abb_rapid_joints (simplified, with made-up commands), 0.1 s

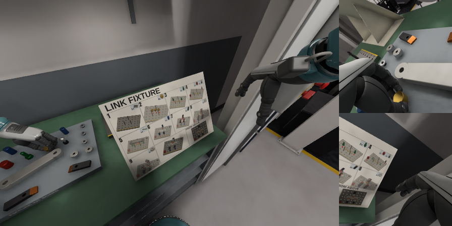R joints 115 58 -69 135 84 -100 75, 405 -208 278, 0 0 -100, 100 0 0, 96, tips 15 -12 123, 21 106 124, 4 106 125. L joints 71 86 -75 73 130 -80 -98, 388 527 42, 0 0 -100, -23 97 0, 17, tips 16 -31 124, 21 -64 125, 4 -62 126. Torso joints 278. Base. Camera 162 3 477, 72 2 -69, 3 -100 0
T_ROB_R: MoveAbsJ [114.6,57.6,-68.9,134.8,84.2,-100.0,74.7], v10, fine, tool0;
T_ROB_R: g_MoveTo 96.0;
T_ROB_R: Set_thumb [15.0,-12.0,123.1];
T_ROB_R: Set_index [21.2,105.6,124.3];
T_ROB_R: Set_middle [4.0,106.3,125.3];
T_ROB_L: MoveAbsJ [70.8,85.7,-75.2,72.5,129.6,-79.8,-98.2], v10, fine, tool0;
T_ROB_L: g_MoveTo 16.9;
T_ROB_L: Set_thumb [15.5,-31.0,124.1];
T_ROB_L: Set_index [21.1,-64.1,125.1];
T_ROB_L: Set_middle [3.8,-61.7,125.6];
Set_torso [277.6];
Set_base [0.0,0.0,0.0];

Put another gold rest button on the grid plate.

T_ROB_R: MoveAbsJ [114.6,57.6,-68.9,134.9,84.2,-99.9,74.7], v10, fine, tool0;
T_ROB_L: MoveAbsJ [73.1,86.9,-72.8,74.2,128.2,-82.8,-94.4], v150, fine, tool0;
T_ROB_L: g_MoveTo 1.9;
T_ROB_L: Set_thumb [16.0,-41.6,121.0];
T_ROB_L: Set_index [20.8,-57.7,123.2];
T_ROB_L: Set_middle [4.7,-57.3,123.8];
Set_base [-0.1,0.1,0.0];
